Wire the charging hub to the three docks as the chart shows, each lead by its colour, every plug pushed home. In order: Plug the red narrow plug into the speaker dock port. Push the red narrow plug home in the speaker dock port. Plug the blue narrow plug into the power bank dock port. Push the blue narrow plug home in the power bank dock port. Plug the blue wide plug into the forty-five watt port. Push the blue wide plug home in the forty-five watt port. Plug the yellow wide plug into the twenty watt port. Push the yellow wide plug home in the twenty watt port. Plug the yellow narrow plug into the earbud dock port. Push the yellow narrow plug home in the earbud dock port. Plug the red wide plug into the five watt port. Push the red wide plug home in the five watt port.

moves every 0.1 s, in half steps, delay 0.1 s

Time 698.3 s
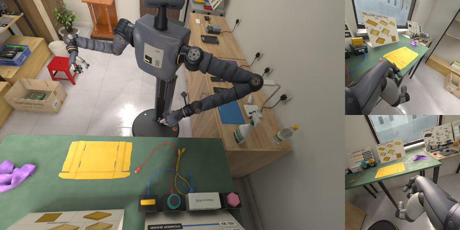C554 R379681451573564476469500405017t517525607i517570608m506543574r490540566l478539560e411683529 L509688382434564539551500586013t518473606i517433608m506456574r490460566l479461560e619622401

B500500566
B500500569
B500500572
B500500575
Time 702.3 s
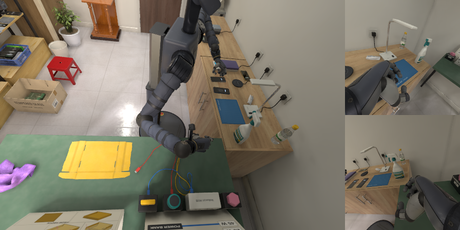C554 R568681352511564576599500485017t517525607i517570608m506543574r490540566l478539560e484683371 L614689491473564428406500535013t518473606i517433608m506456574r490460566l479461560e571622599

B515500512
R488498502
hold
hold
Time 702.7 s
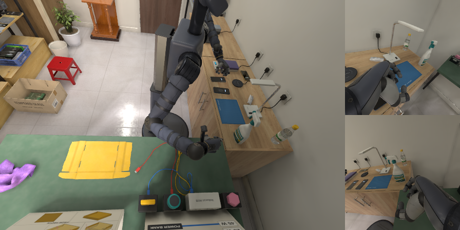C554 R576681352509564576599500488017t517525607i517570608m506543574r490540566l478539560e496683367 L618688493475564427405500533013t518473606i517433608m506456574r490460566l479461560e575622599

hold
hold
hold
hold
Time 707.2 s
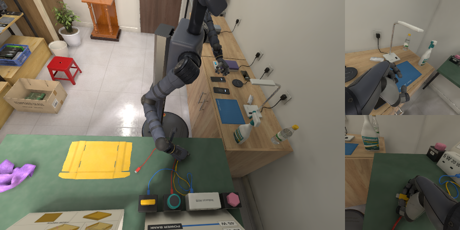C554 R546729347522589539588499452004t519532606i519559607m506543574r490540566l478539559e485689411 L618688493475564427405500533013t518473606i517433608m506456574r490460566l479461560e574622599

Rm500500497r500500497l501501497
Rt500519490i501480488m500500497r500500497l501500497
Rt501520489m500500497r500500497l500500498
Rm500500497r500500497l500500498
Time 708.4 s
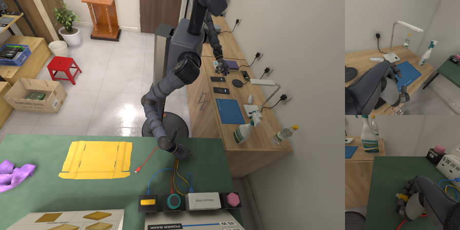C554 R550725347524589540586499450004t519532607i519559608m506544563r490541557l478541551e486690410 L618688493475564427405500533013t518473606i517433608m506456574r490460566l479461560e574622599

R512484498510532491500r500502500
R510486498510534491500e500498530
R509486495510534491500e479484524
R508488492509534489500e470476520
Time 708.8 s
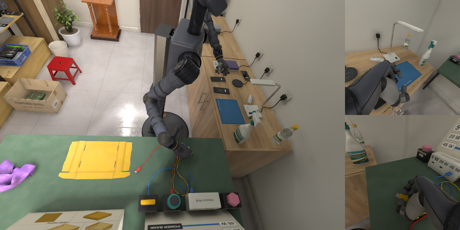C554 R553720347540583539570500429005t518533607i518559608m506545562r490543556l478542550e486689417 L618688493475564427405500533013t518473606i517433608m506456574r490460566l479461560e574622599

R508488492507534488500e472474521
R508490490507534488500e474476520
R509490489506534490500e477476519
R509492489506534490500e480478517
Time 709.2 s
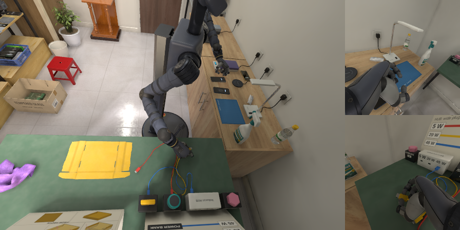C554 R556717344556576532550500413005t518533607i518559608m506545562r490543556l478542550e480684421 L618688493475564427405500533013t518473606i517433608m506456574r490460566l479461560e574622599

R510492487505534489500e483482519
R508494486502536490500e490486520
R508494486502536490500e497492523
R508494486502536490500e509500525
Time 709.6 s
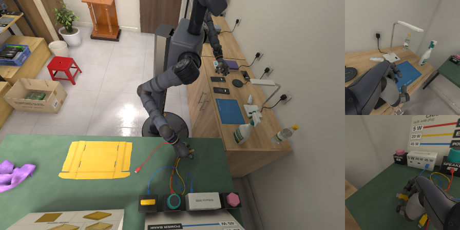C554 R558715341567572520528500404005t518533607i518559608m506545562r490543556l478542550e477681424 L618688493475564427405500533013t518473606i517433608m506456574r490460566l479461560e574622599

R509494484501536492500e521510528
R509494484500536494500e534520534
R505496487500526496500e529516525
R502498494499512497500e487490495
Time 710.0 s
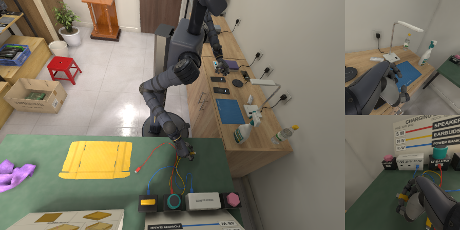C554 R560714337575566499499500400005t518533607i518559608m506545562r490543556l478542550e483683431 L618688493475564427405500532013t518473606i517433608m506456574r490460566l479461560e574622599

Re449466466
Re441458456
Re447458452
Re453458452
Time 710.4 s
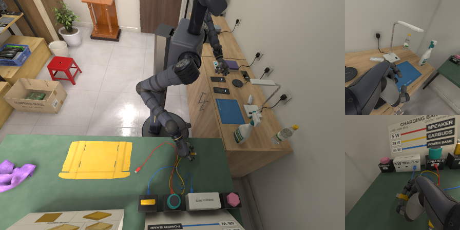C554 R560714336575566497496499400005t518533607i518559608m506545562r490543556l478542550e474678425 L618688493475564427405500533013t518473606i517433608m506456574r490460566l479461560e574622599

Re461460453
Re467462456
Re471464455
Re475464457
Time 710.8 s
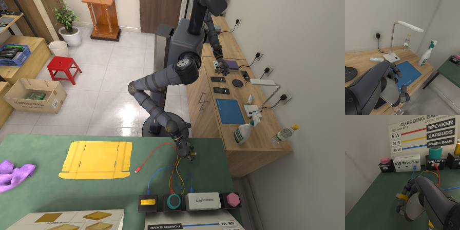C554 R560714336575566497496499400005t518533607i518559608m506545562r490543556l478542550e465669414 L618688493475564427405500533013t518473606i517433608m506456574r490460566l479461560e574622599

R500500500e479466457
Re482466455
Re484466454
R502498496501510498500e495488476
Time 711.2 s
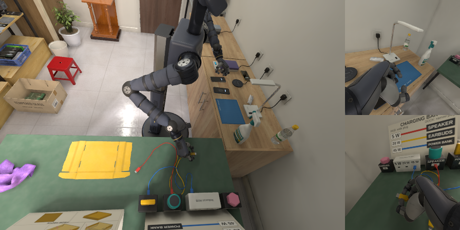C554 R560714336575566497496499400005t518533607i518559608m506545562r490543556l478542550e461661405 L618688493475564427405500533013t518473606i517433608m506456574r490460566l479461560e574622599

R505498487502528496500e517534516
R510494480500540496500e536568543
R510494482499540497500e547576548
R509496484499538497500t500510495i502488493e554572542
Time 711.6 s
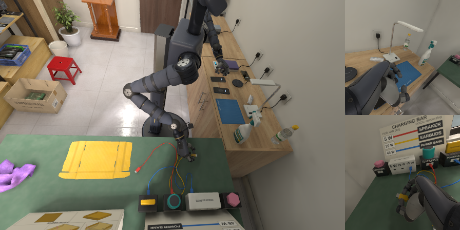C554 R561713333575564483478500402005t518533607i518559608m506545562r490543556l478542550e463666406 L618688493475564427405500533013t518473606i517433608m506456574r490460566l479461560e574622599

R510498482500538500500t500508496i502489494e559570536
R508498482500538500500e559562518
R508498482500536500500e551548493
R510498482501536503500e544540468
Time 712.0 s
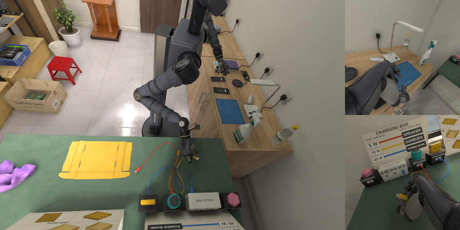C554 R563712329567564462451500413005t518532607i518559608m506545562r490543556l478542550e476681413 L618688493475564427405500532013t518473606i517433608m506456574r490460566l479461560e574622599

R508496482503536503500e544536451
R508496482503536503500t501511494i503487492e546534443
R509498480503536503500t501513493i503486491e558538455
R509498480505538504500t501515492i502484490e576544473
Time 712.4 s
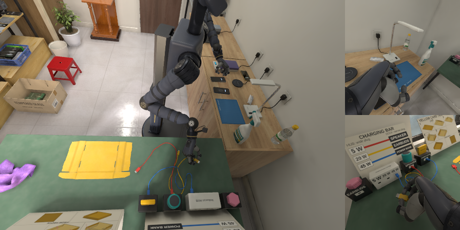C554 R564711324554565447429500429005t518533607i519559609m506545562r490543556l478542550e485689404 L618688493475564427405500533013t518473606i517433608m506456574r490460566l479461560e574622599

R510498482507538505500t501517490i501483488e585544484
R510498482507536505500t502519489i502481486e585538484
R508500482507536505500t503520488i503480485e584532481
R506502481507536503500t503518489i504481487
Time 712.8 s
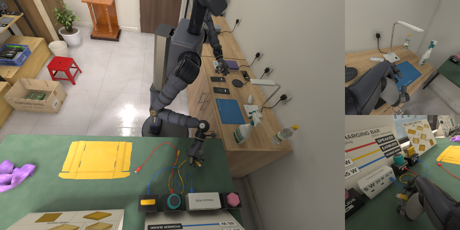C554 R565711320535569437413500451004t518533607i519559608m506545562r490543556l478542550e502698400 L618688493475564427405500532013t518473606i517433608m506456574r490460566l479461560e574622599

R506504481509536504500t502519489
R505506483509534504500t501516491i504484490r499501499
R504508484507534503500t500513493i503487492
R503510488508530501500t499509495i502490494
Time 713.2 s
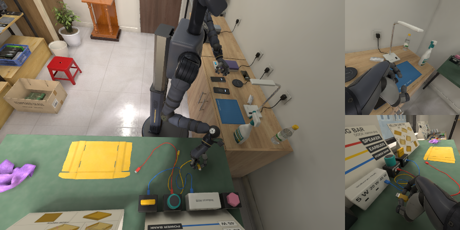C554 R566712315514574434402500480005t519532607i518558608m506545562r490543556l478542550e524703395 L618688493475564427405500532013t518473606i517433608m506456574r490460566l479461560e574622599

R501508492506520500500
R502504496502512501500
R501500498t500509495
hold
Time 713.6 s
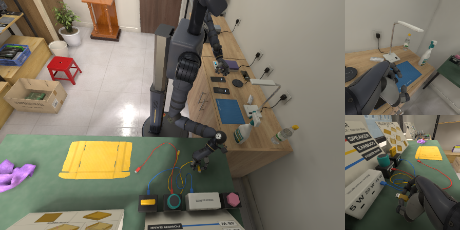C554 R566714314504576436400500493005t518532607i518559608m506545562r490544555l478542550e530703393 L618688493475564427405500532013t518473606i517433608m506456574r490460566l479461560e574622599

hold
hold
hold
hold
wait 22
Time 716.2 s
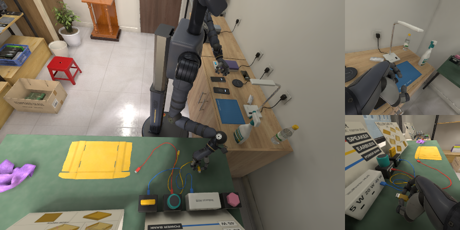C554 R566714314504576435400499493005t518532607i518559608m506545562r490544555l478542550e530703393 L618688493475564427405500533013t518473606i517433608m506456574r490460566l479461560e574622599

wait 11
R500508478509500499500e505496478
R502518455517500501500
R503524432523500501500t500510495i502489493e542490457
R505526420527500503500t501512494i503487492e568488461
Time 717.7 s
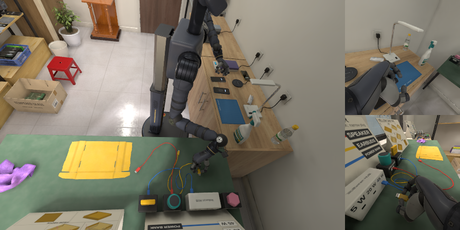C554 R566716309504580440400500493005t518532607i518559608m506545562r490544555l478542550e532702389 L618688493475564427405500533013t518473606i517433608m506456574r490460566l479461560e574622599

R506516435522500500500t501514492i503485490e570486473
R503504458513500501500t501516491i503483489e553488483
R500498480506500500500t501518489i501482487e527494492
Rt502517490i502482488
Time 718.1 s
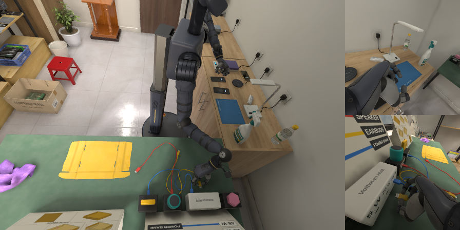C554 R567720296503589454400500493004t518533607i520559608m506545562r490544555l478542550e545700382 L618688493475564427405500532013t518473606i517433608m506456574r490460566l479461560e574622599

Rt501513493i502486491
Rt500509495i501490494
hold
R501500498i502490494
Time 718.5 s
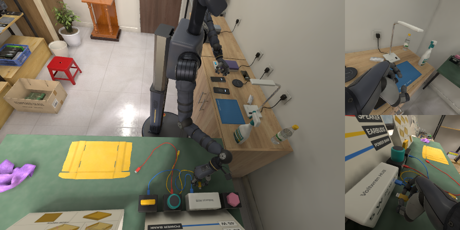C554 R567720295503589455400500493005t519532607i518559608m506545562r490544555l478542550e546699382 L618688493475564427405500533013t518473606i517433608m506456574r490460566l479461560e574622599

R503500493
R504500486
R504502484
R504502484
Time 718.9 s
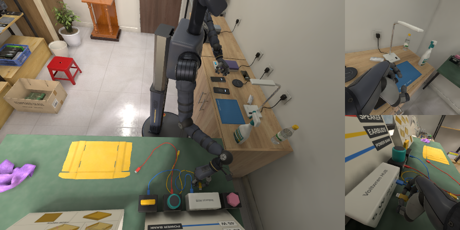C554 R567720293503589454400500494005t519532607i518559608m506545562r490544555l478542550e547699380 L618688493475564427405500533013t518473606i517433608m506456574r490460566l479461560e574622599

hold
hold
R500500500
R500500500
hold
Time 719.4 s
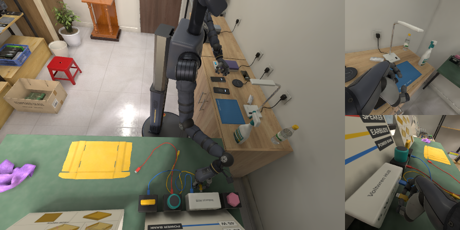C554 R568720292503589455400500493005t519532607i518559608m506545562r490544555l478542550e548698379 L618688493475564427405500532013t518473606i517433608m506456574r490460566l479461560e574622599

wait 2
R500500496
R500500489
R499498487
R500498489
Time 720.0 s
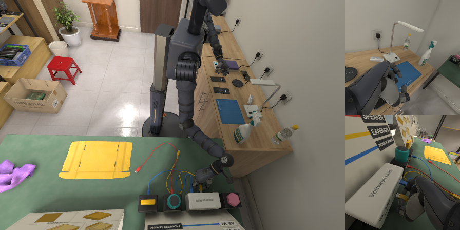C554 R568720291503589454400500493005t519532607i518559608m506545562r490544555l478542550e548698379 L618688493475564427405500532013t518473606i517433608m506456574r490460566l479461560e574622599

R503500493
R505502493
R501500492t500510495i502489494
R500498489t501512494i503486492
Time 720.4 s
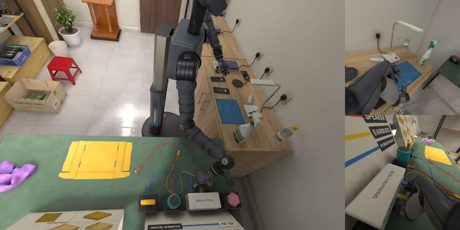C554 R568720289503589455400500494005t518533607i518559608m506545562r490544555l478542550e549697377 L618688493475564427405500533013t518473606i517433608m506456574r490460566l479461560e574622599

R503500488t501514493i503485491
R505500487t502516491i504483489
R504498486t502517490i504481487
R502498486t503519489i504479486
